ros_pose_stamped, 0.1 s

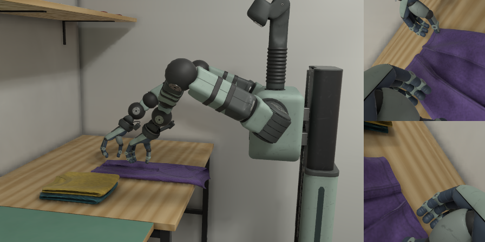R 669 -57 45, -2 9 -100, 94 34 1, 32, tips 13 17 104, 17 62 105, 3 62 105, -11 62 102. L 518 53 68, -2 -6 -100, -98 19 1, 38, tips 13 -14 105, 17 -65 105, 3 -65 105, -11 -66 102. Base. Camera 109 1371 497, 19 -96 -20, -98 -20 2
right_pose: {position: {x: 0.6686, y: -0.0574, z: 0.0447}, orientation: {x: -0.575, y: -0.817, z: -0.030, w: 0.033}}
right_gripper: {position: 0.0322}
right_thumb: {thumb_x: 0.0126, thumb_y: 0.0171, thumb_z: 0.1043}
right_index: {index_x: 0.0174, index_y: 0.0618, index_z: 0.1050}
right_middle: {middle_x: 0.0030, middle_y: 0.0619, middle_z: 0.1053}
right_ring: {ring_x: -0.0108, ring_y: 0.0624, ring_z: 0.1023}
left_pose: {position: {x: 0.5178, y: 0.0527, z: 0.0680}, orientation: {x: 0.637, y: -0.771, z: 0.017, w: 0.027}}
left_gripper: {position: 0.0384}
left_thumb: {thumb_x: 0.0128, thumb_y: -0.0140, thumb_z: 0.1046}
left_index: {index_x: 0.0173, index_y: -0.0646, index_z: 0.1055}
left_middle: {middle_x: 0.0034, middle_y: -0.0654, middle_z: 0.1053}
left_ring: {ring_x: -0.0106, ring_y: -0.0661, ring_z: 0.1022}
base: {forward: 0.0000, left: 0.0000, turn_left: 0.000}

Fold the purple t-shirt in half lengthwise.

right_pose: {position: {x: 0.6711, y: -0.0604, z: 0.0402}, orientation: {x: -0.596, y: -0.802, z: -0.031, w: 0.037}}
right_gripper: {position: 0.0351}
right_thumb: {thumb_x: 0.0126, thumb_y: 0.0153, thumb_z: 0.1043}
right_index: {index_x: 0.0174, index_y: 0.0635, index_z: 0.1050}
right_middle: {middle_x: 0.0030, middle_y: 0.0634, middle_z: 0.1053}
right_ring: {ring_x: -0.0107, ring_y: 0.0628, ring_z: 0.1023}
left_pose: {position: {x: 0.5570, y: 0.0598, z: 0.0653}, orientation: {x: 0.630, y: -0.776, z: 0.021, w: 0.029}}
left_gripper: {position: 0.0390}
left_thumb: {thumb_x: 0.0128, thumb_y: -0.0133, thumb_z: 0.1045}
left_index: {index_x: 0.0173, index_y: -0.0643, index_z: 0.1054}
left_middle: {middle_x: 0.0034, middle_y: -0.0656, middle_z: 0.1053}
left_ring: {ring_x: -0.0106, ring_y: -0.0660, ring_z: 0.1021}
base: {forward: -0.0002, left: 0.0001, turn_left: 0.000}
